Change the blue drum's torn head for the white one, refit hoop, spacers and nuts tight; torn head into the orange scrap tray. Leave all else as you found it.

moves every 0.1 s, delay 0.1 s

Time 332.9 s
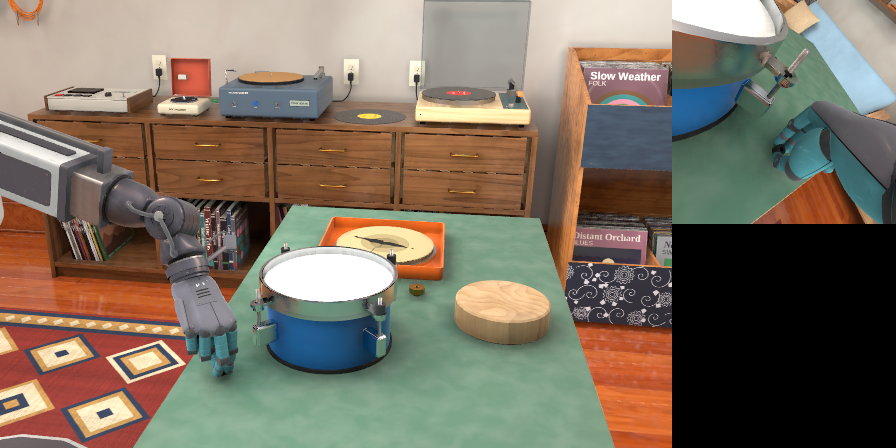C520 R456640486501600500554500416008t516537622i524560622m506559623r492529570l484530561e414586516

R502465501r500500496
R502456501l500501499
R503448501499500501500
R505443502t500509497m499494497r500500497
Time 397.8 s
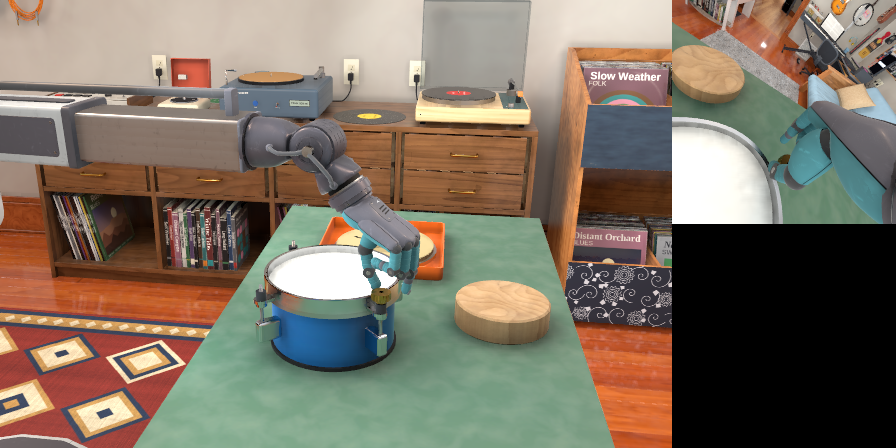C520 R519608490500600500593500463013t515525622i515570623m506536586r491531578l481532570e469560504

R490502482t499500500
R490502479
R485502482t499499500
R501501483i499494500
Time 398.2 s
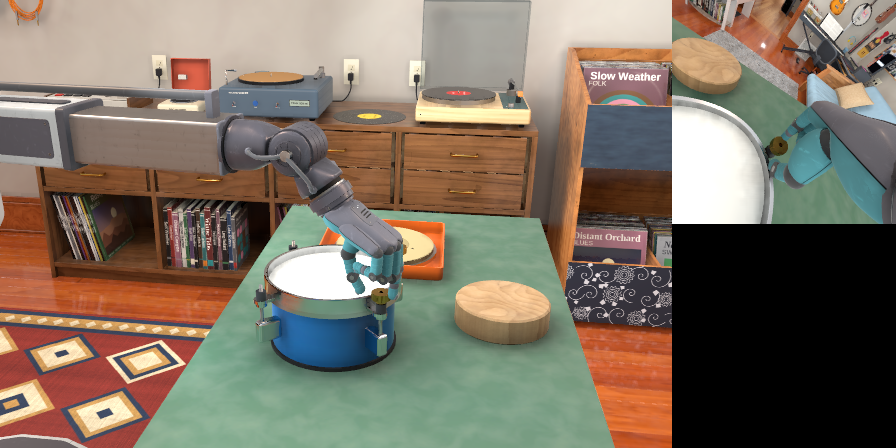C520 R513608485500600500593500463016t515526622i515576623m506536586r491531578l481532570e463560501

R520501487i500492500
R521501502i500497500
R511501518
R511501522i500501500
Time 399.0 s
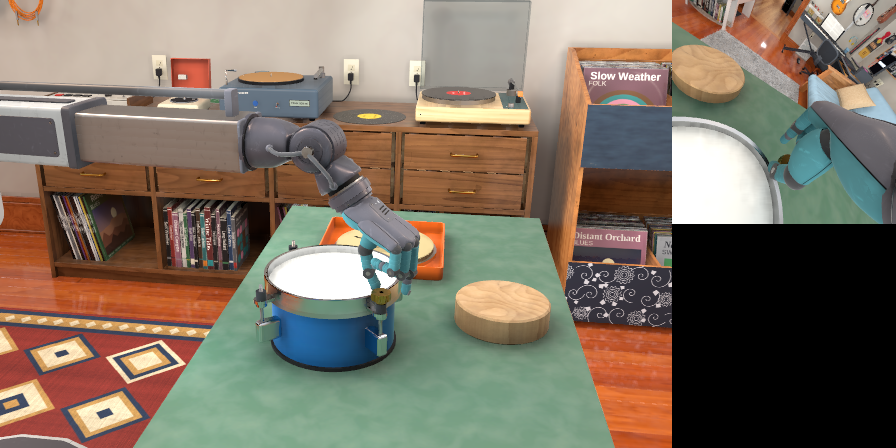C520 R519608490500600500593500463013t515524622i515570623m506536586r491531578l481532570e469560504

R490501482t499500500
R490501479
R485501481
R500501483i499494500
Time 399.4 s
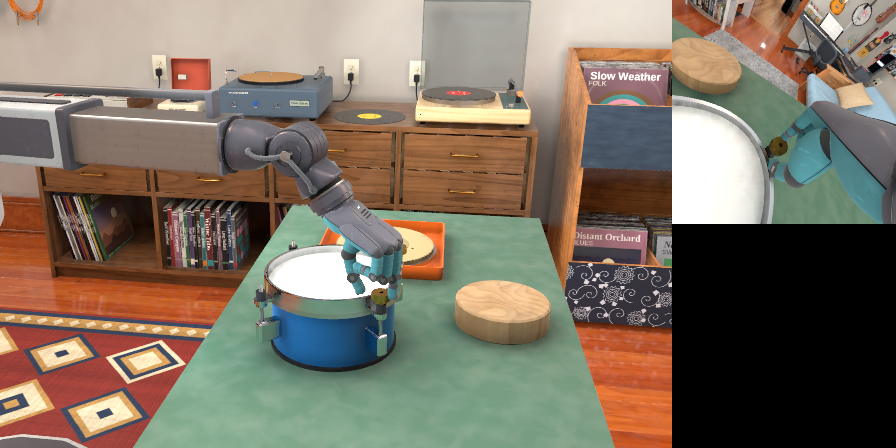C520 R513608484500600500593500463015t515526622i515576623m506536586r491531578l481532570e463560501

R520501487i500493499
R521502502i501498500
R511502518
R511501523i500502500
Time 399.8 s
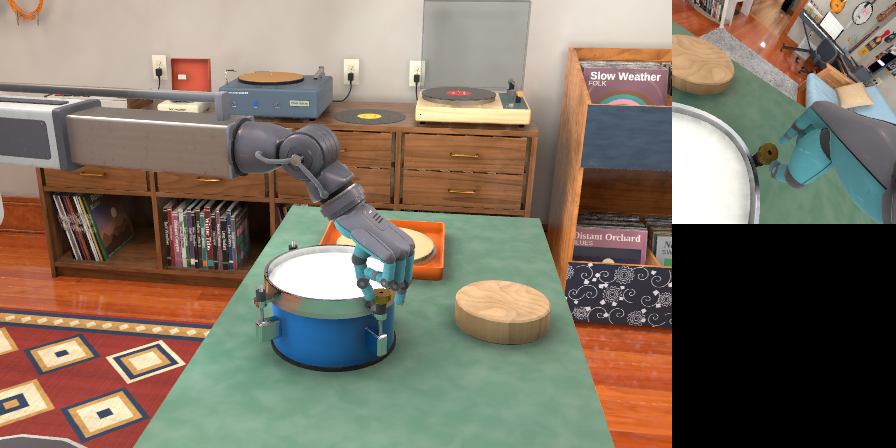C520 R518608482500600500593500463014t511524622i515569623m506536586r491531578l481532570e467560497

R515501520t506503500
R500501517t506507499
R480501513t504508498
R479501499t500502499
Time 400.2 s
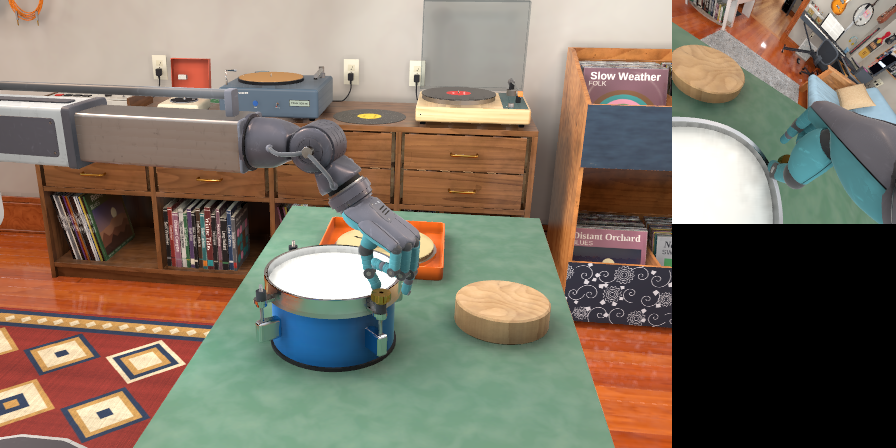C520 R519608490500600500593500463013t516525622i515570623m506536586r491531578l481532570e469560504

R489501483t499500500
R490502479
R483502482t499499501i499497500
R486502490i499493500
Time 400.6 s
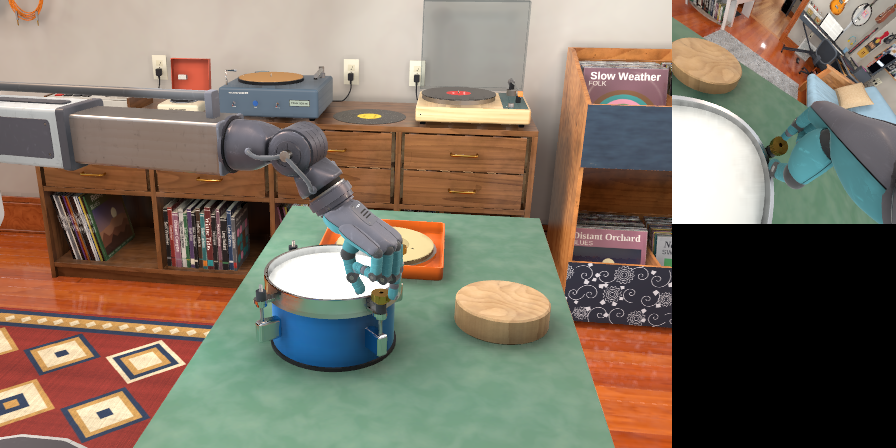C520 R513608485500600500593500463016t515526622i515577623m506536586r491531578l481532570e463560501

R494501497i500491500
Ri501493500
hold
R503501499
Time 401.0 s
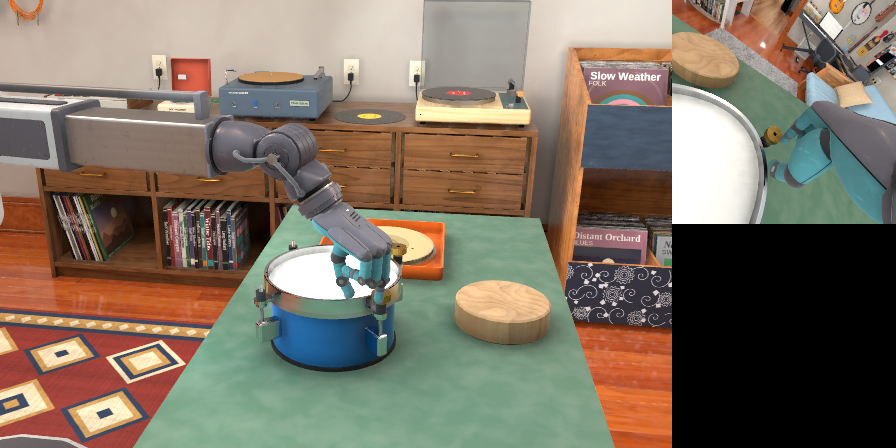C520 R510608483500600500593500463013t515525622i515570623m506536586r491531578l481532570e459560499

R515501494
R527501490
R522502502i500501500
R510502518i500503500
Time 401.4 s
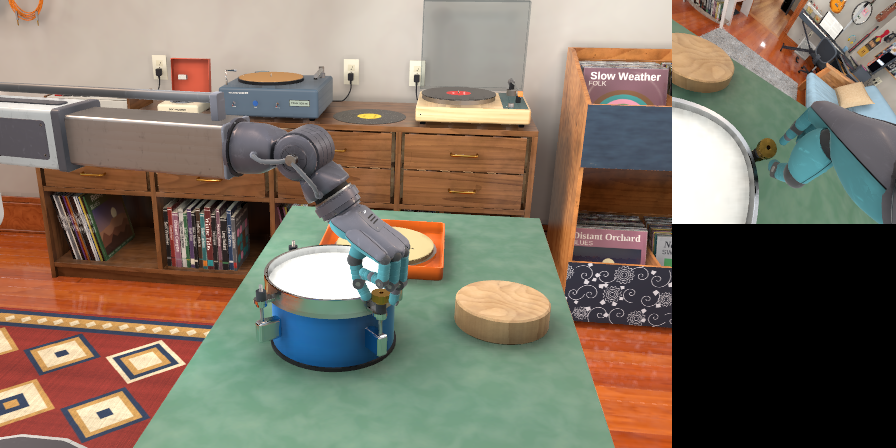C520 R517608480500600500593500463011t515525622i515567623m506536586r491531578l481532570e465560496

R510501523
R515501520t506503499
R500501517t507507499
R480501514t504508498
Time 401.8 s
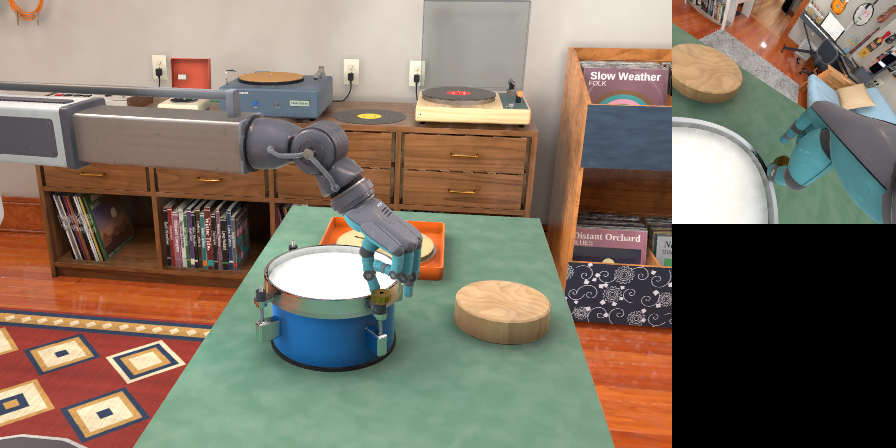C520 R521608488500600500593500463016t515522623i515569623m506536586r491531578l481532570e470560502

R479501498t501502500
R489501482t499500500
R490502479
R485502481
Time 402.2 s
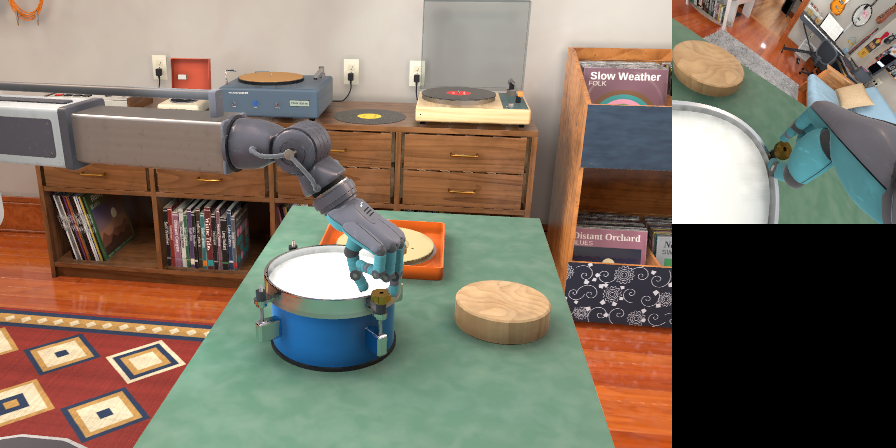C520 R515608487500600500593500463014t516526622i516573623m506536586r491531578l481532570e464560503

R500502483t499499500
R520501487i500493499
R521501502i500498500
R511501518
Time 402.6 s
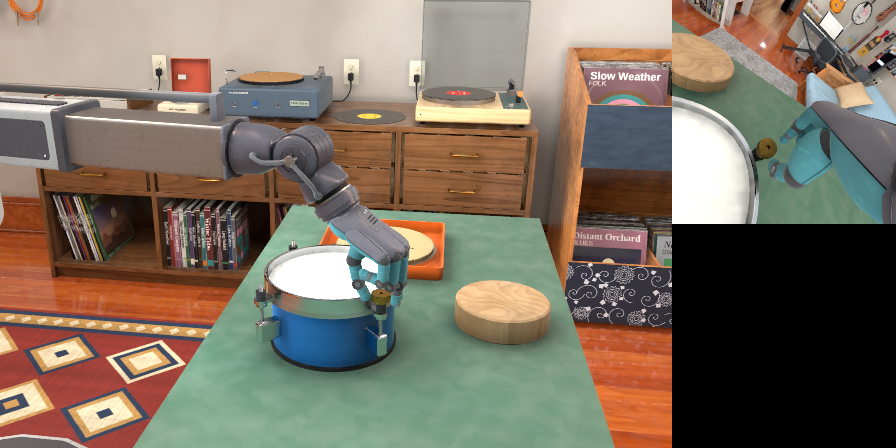C520 R517608480500600500593500463012t515525622i515569623m506536586r491531578l481532570e465561496

R511501522i500501500
R515502520t506503500i500501500
R500502518t509508500
R480502514t505509499
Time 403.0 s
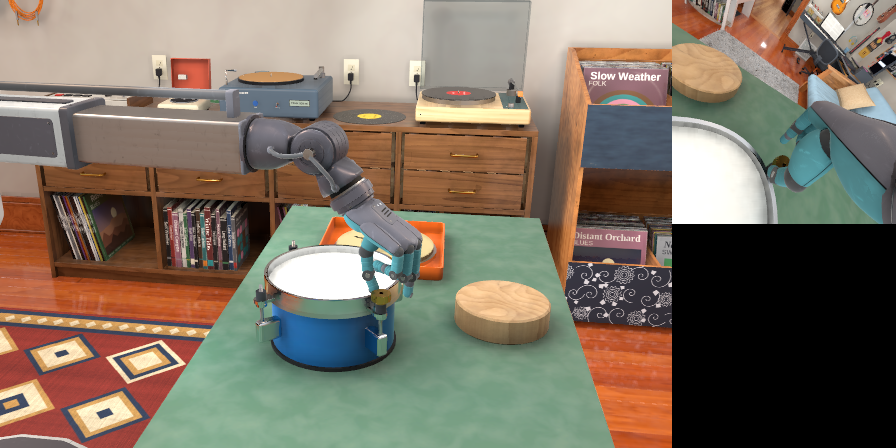C520 R521608488500600500593500463017t514521622i515570623m506536586r491531578l481532570e470560502

R479501499t501503500
R489501483t499500500
R490501479t498499500
R486501480
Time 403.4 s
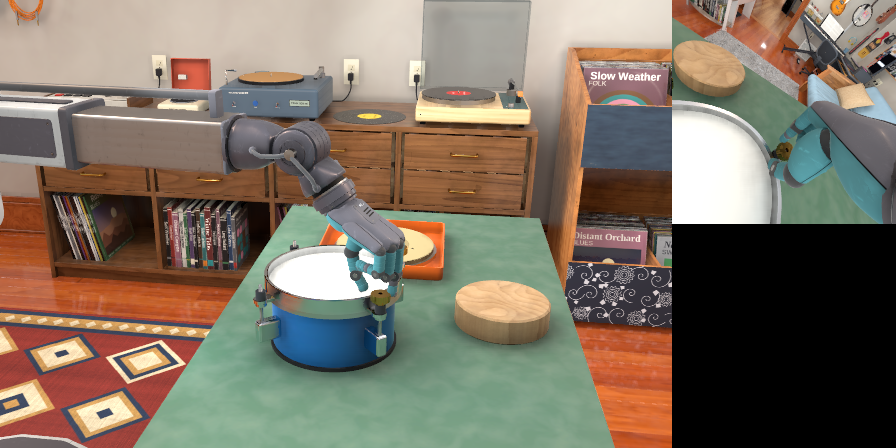C520 R515608487500600500593500463013t516526622i516573623m506536586r491531578l481532570e464561503

R501501482i499495500
R519501486i500492499
R520502502
R511501518i500499500
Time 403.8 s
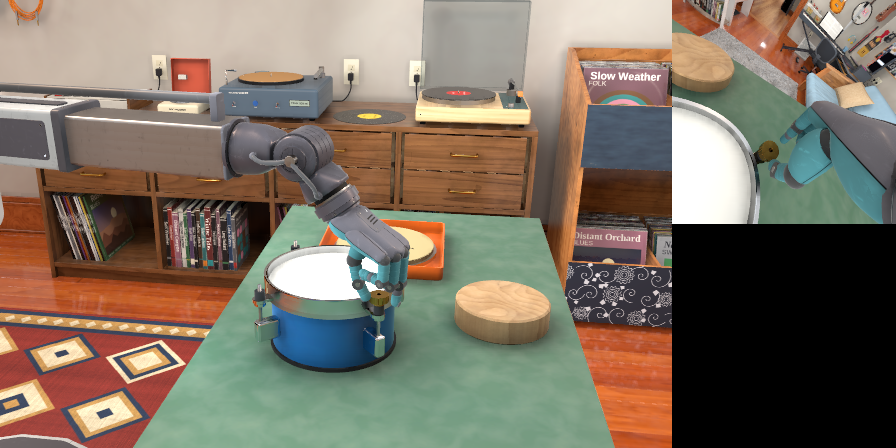C520 R517608480500600500593500463015t514523622i515569623m506536586r491531578l481532570e465560496

R512501523i500502500
R515501519t506507499
R499502516t504509499i500501500
R480501516t502504499
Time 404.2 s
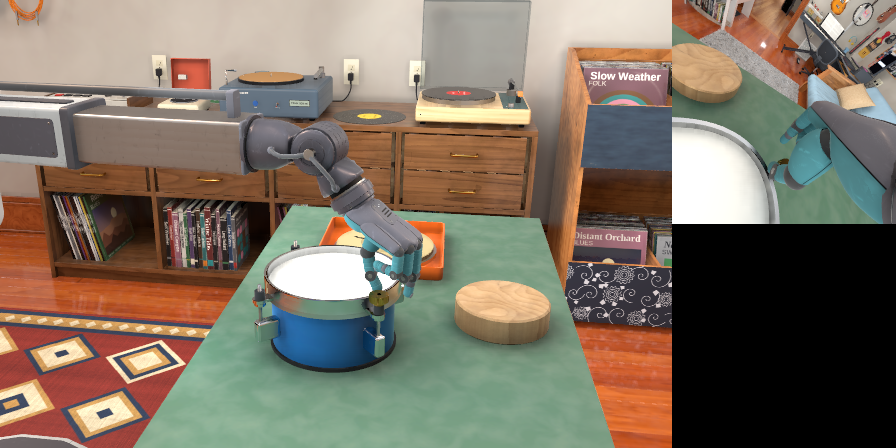C520 R521608488500600500593500463014t515524622i515570623m506536586r491531578l481532570e470560502

R480501511t499500500
R492501504
hold
hold
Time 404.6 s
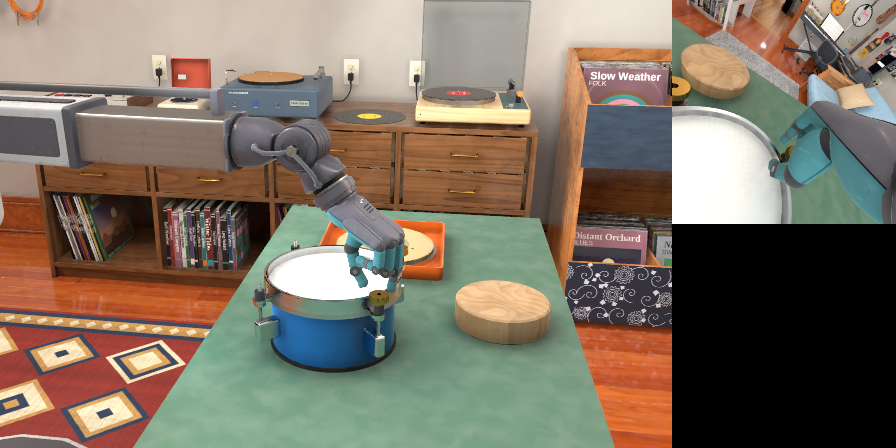C520 R515608492500600500593500463012t515526622i515570623m506536586r491531578l481532570e464561506

hold
hold
R500501499
hold
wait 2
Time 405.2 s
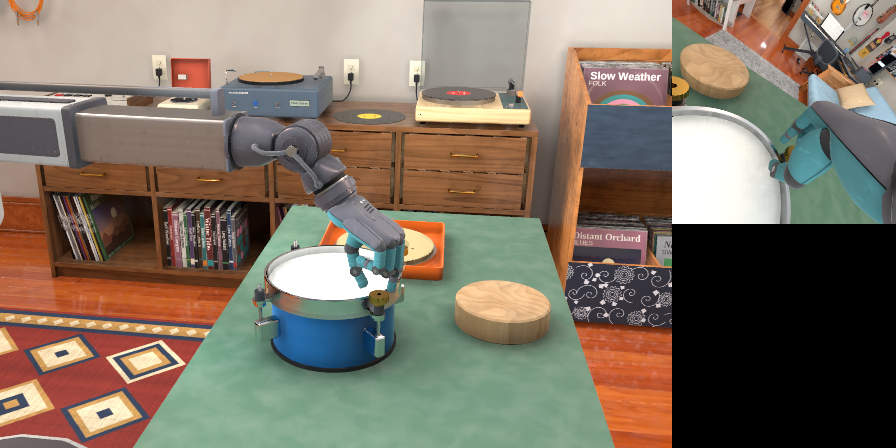C520 R515608492500600500593500463013t515526622i515570623m506536586r491531578l481532570e464561506

R500501488
R498501478
R490502478
R486502483
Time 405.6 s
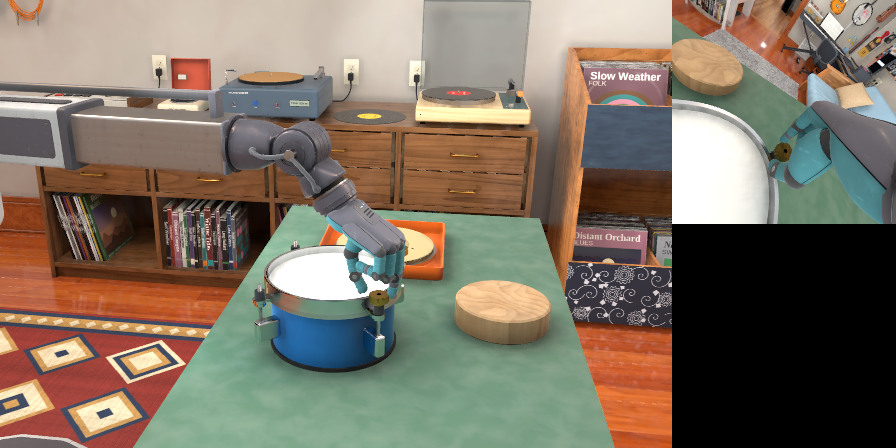C520 R515608486500600500593500463013t515526622i515571623m506536586r491531578l481532570e464560502

R501501484
R520501487i500494500
R521502502
R509501517t500498500i500501500
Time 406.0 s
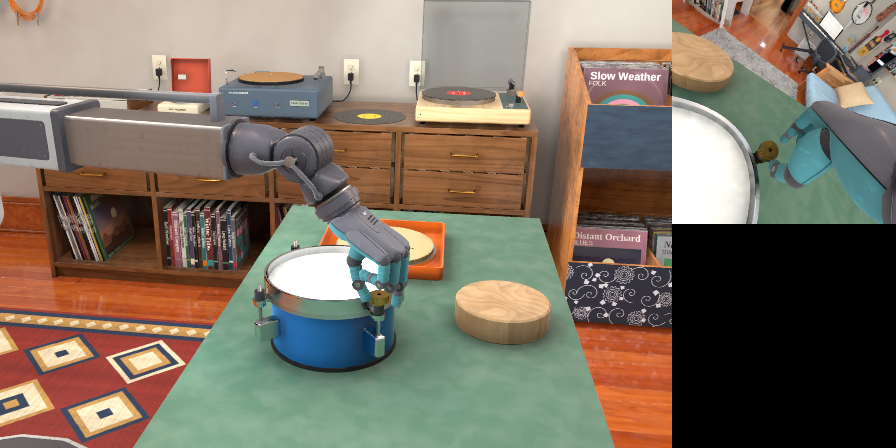C520 R517609480500600500593500463014t514524622i515570623m506536586r491531578l481532570e465561496

R499501518t504499500i500503500
R496499511t510500500
R497492503t507502500
R498485503t502501500i500501500
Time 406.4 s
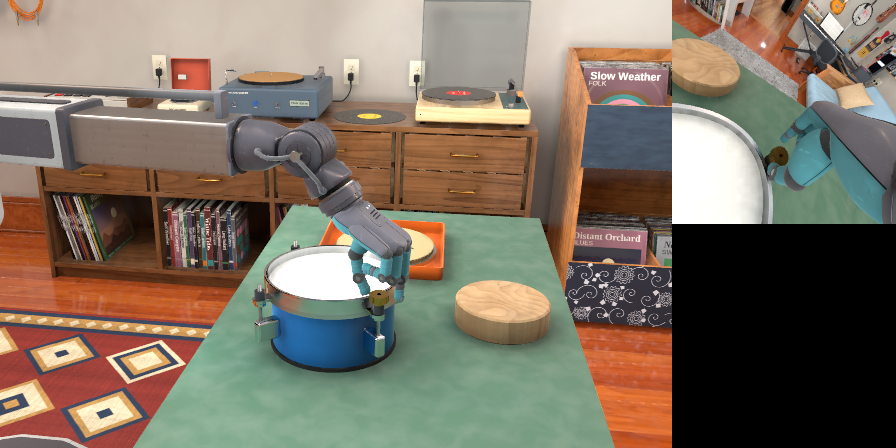C520 R517608485500600500593500463018t515521622i515572623m506536586r491531578l481532570e466560500

R495482512500498500500t499501500
R491483525500496500500t498500500
R487487539500494500500
R483493549500492500500
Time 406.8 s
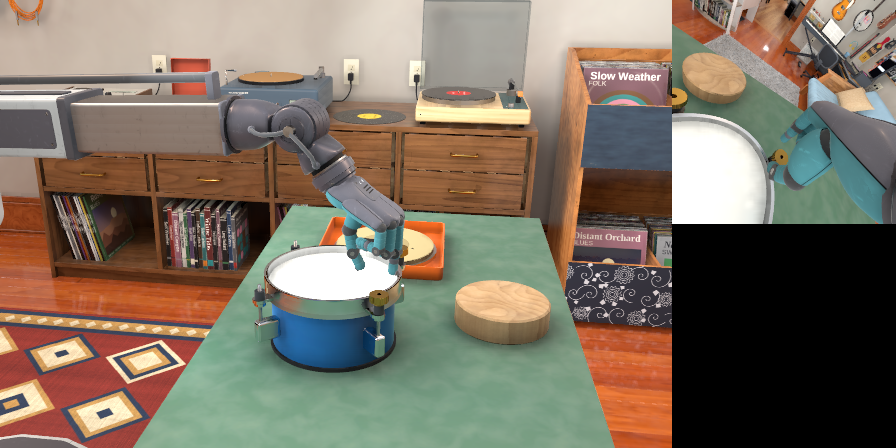C520 R514600492500600500594500467017t515522622i515572623m506536586r491531578l481532570e464554504

R481498555500491500500
R481500557501491500500
R481503557501490501500
R480506557500490501500
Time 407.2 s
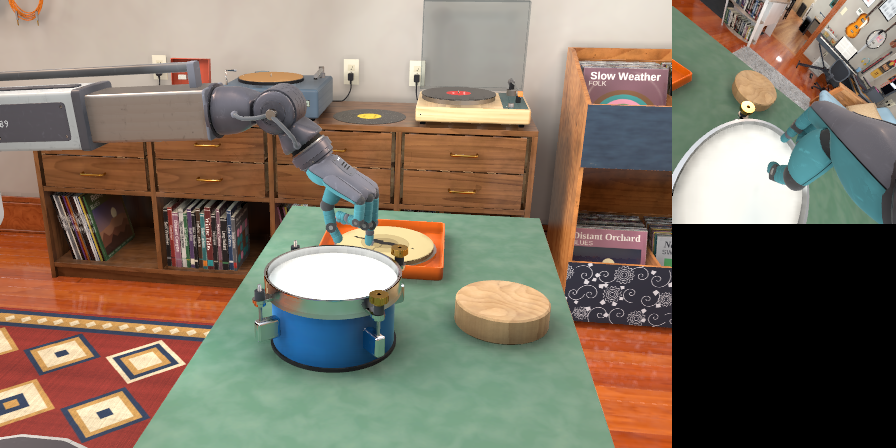C520 R506599516500600500598500479017t515522622i515572623m506536586r491531578l481532570e454552521

R481509557500490500500
R481512557501489500500
R481517555501489500500
R482523552501490500500
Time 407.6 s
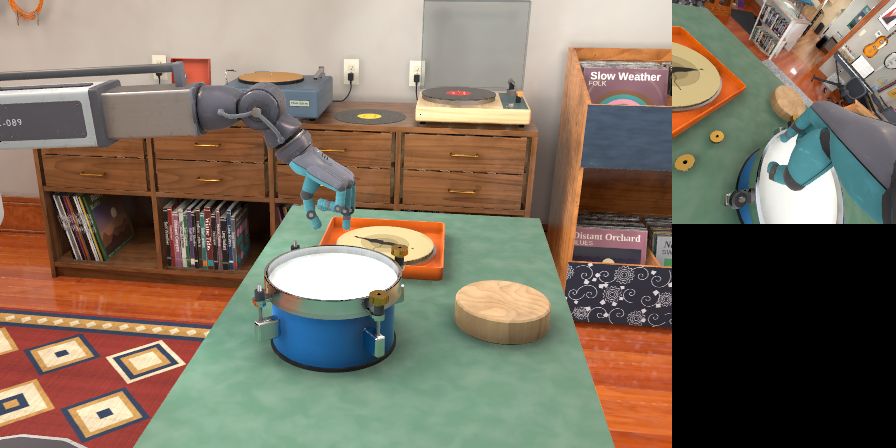C520 R497602540500600499600500495017t515522622i515572623m506536586r491531578l481532570e445555539

R484530548501490501500
R485537543501491501500
R489542532501492500500
R493543521501493500500
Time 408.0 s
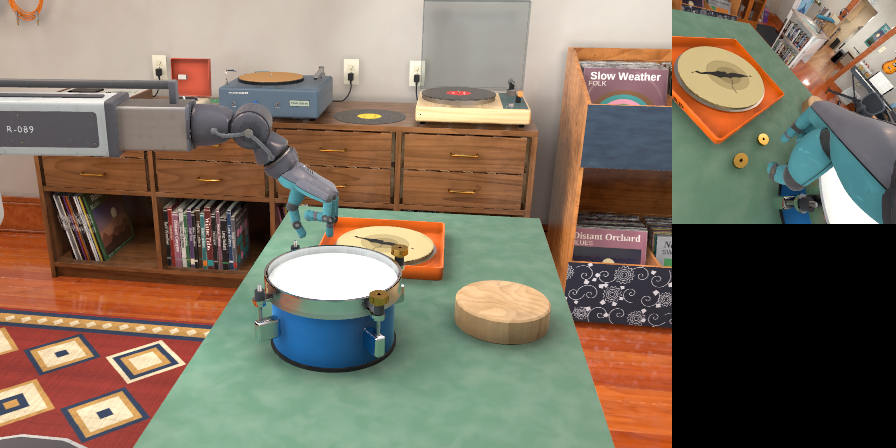C520 R490616560500600500600500508017t515522622i515572623m506536586r491531578l481532570e438565553

R497536510501495500500
R499527504500497500500
R499515501
hold
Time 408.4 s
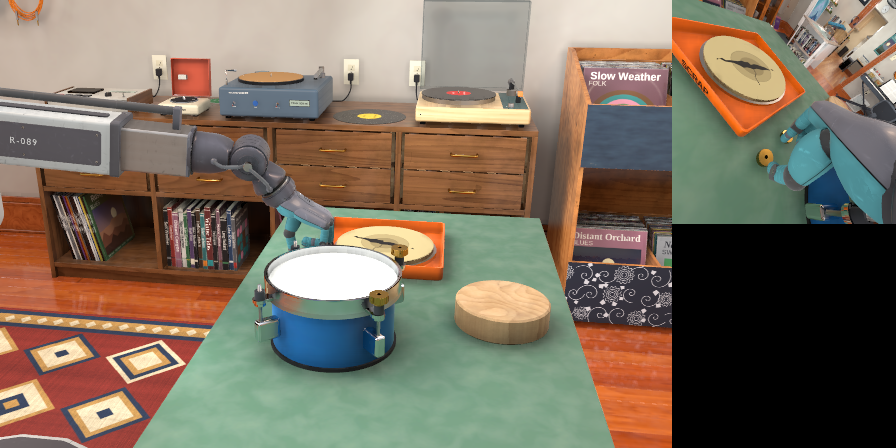C520 R489629564500600500599500515017t515522622i515572623m506536586r491531578l481532570e437577556

hold
hold
R501507500
R501514500
R500519500
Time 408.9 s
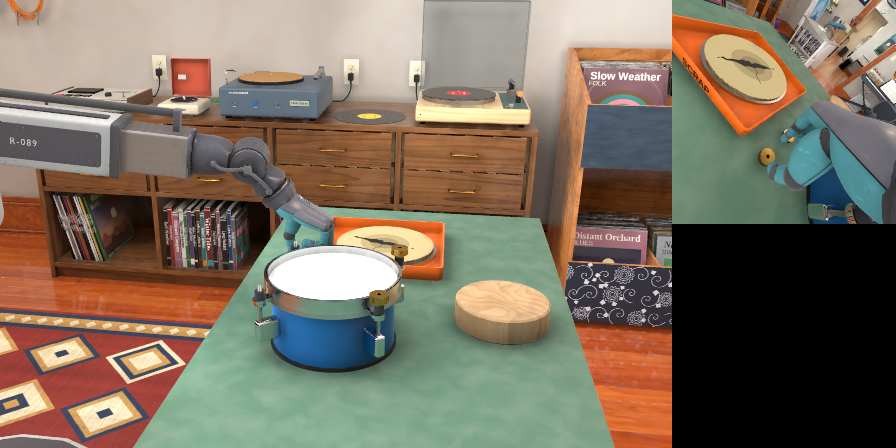C520 R489630564500600500599500515017t515522622i515572623m506536586r491531578l481532570e437579556

R500521500
R500519500
R500514500
R500508500
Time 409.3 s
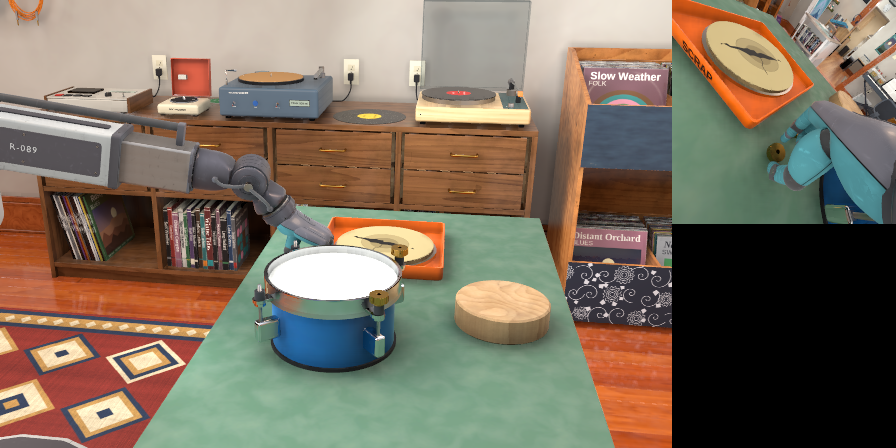C520 R489638564500600500599500515017t515522622i515572623m506536586r491531578l481532570e437585556

hold
hold
Rt500502500i500494500
Rt500505500i501490499
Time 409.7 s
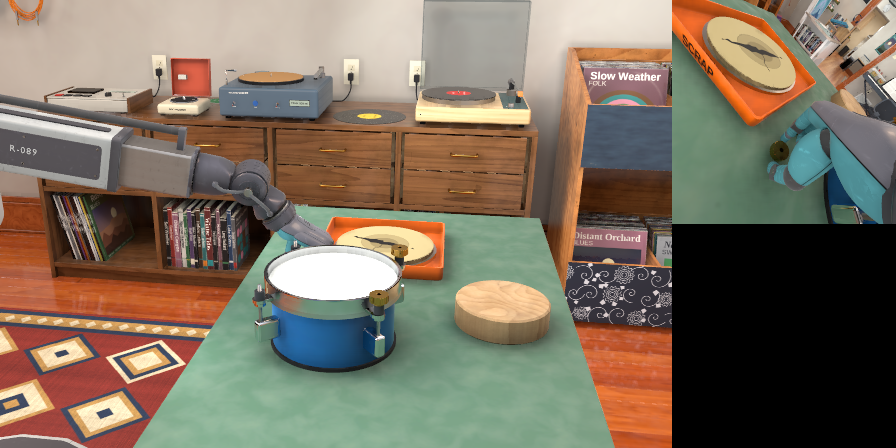C520 R489640564500600500599500515017t515522622i515572623m506536586r491531578l481532570e437587556

Rt500505500
Rt500505500
Rt500501499i500502500
Rt500506498i500496499m500500499r501500498l501500499
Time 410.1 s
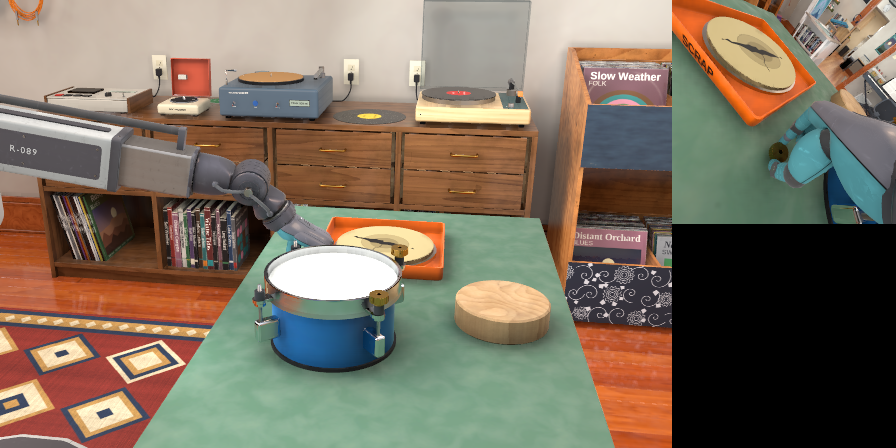C520 R489640564500600500599500515010t515526622i516565623m506536586r491531578l481532570e437587556

Rt501511497i501489498m500498496r501499496l502499496
Rt501514496i502485497
Rm500498496r500499496l502499496
Rt501515496i502484496m500498496r500499496l502500496
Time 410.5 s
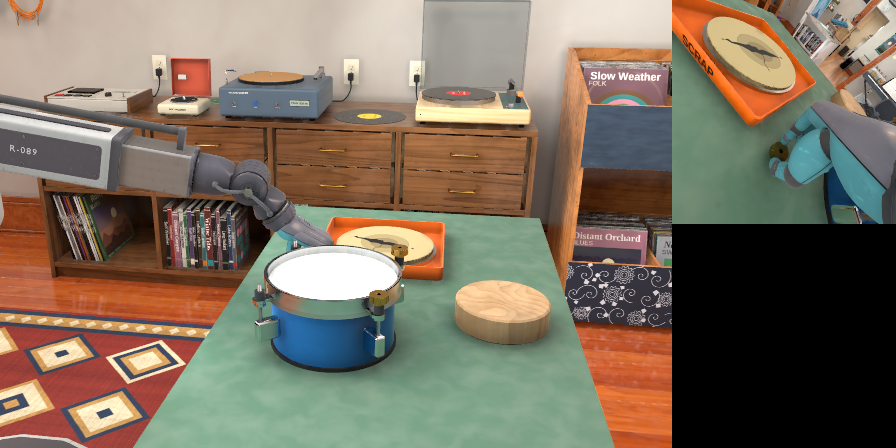C520 R489640564500600500599500515006t515528622i516564622m506534583r492531575l483531567e437587556

Rt501516495m500498496r500499496l501500496
Rm500499496r500499496l501499496
Rm500499496r500499496l501499496
R500500500m500499496r500499496l501500496
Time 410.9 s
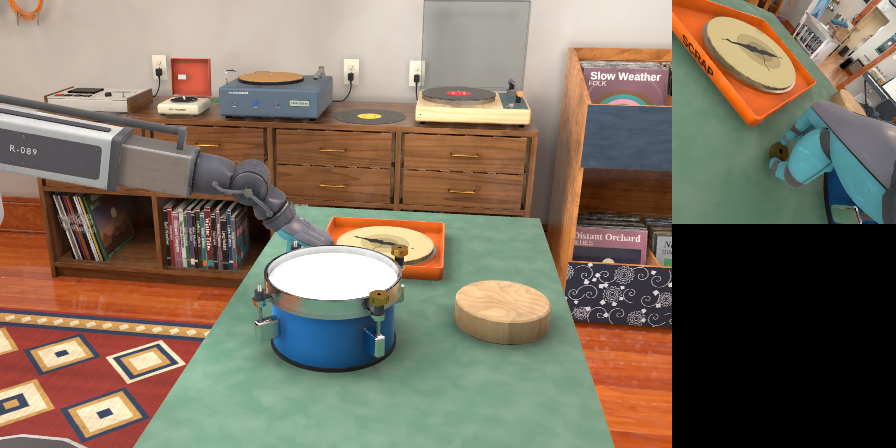C520 R489640564500600500599500515005t515528622i516563622m506532579r492530571l483531562e437587556

R501492500500499500500m500499496r500499496
R501481499500498500500m500499496r500499496
R500468498500495500500r500500496l500500498
R499457496500493500500m500500497
